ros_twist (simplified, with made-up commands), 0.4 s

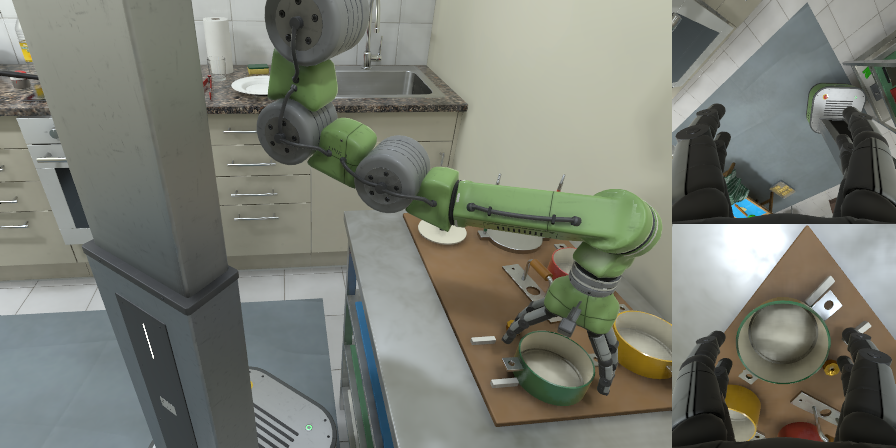R 140 -630 72, 0 1 -100, 10 99 1, 126, tips 18 -74 147, 18 74 147, -18 74 147, -18 -74 147. L 324 477 196, 0 0 -100, 0 -100 0, 126, tips 18 74 147, 18 -74 147, -18 -74 147, -18 74 147. Base. Camera -460 -579 629, 70 44 -56, 55 -83 3

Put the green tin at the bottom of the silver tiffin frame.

right_twist: {linear: {x: 0.002, y: -0.001, z: -0.067}, angular: {x: 0.00, y: 0.00, z: -0.01}}
right_gripper: {position: 0.126}
right_thumb: {thumb_x: 0.000, thumb_y: 0.000, thumb_z: 0.000}
right_index: {index_x: 0.000, index_y: 0.000, index_z: 0.000}
right_middle: {middle_x: 0.000, middle_y: 0.000, middle_z: 0.000}
right_ring: {ring_x: 0.000, ring_y: 0.000, ring_z: 0.000}
left_twist: {linear: {x: 0.000, y: 0.000, z: 0.000}, angular: {x: 0.00, y: 0.00, z: 0.00}}
left_gripper: {position: 0.126}
left_thumb: {thumb_x: 0.000, thumb_y: 0.000, thumb_z: 0.000}
left_index: {index_x: 0.000, index_y: 0.000, index_z: 0.000}
left_middle: {middle_x: 0.000, middle_y: 0.000, middle_z: 0.000}
left_ring: {ring_x: 0.000, ring_y: 0.000, ring_z: 0.000}
cmd_vel: {linear: {x: 0.000, y: 0.000}, angular: {z: 0.000}}
